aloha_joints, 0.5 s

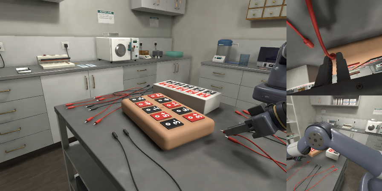R joints -16 77 37 -48 84 -60, 687 5 908, 3 -76 -65, 100 0 4, 11. Torso joints 549. Base. Camera 1168 161 1170, -61 -72 -34, -77 64 2
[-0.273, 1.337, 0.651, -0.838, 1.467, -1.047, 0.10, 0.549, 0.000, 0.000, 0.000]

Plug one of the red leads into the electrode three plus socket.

[-0.160, 1.100, 0.746, -0.502, 1.376, -1.159, 0.00, 0.549, 0.000, 0.000, 0.000]
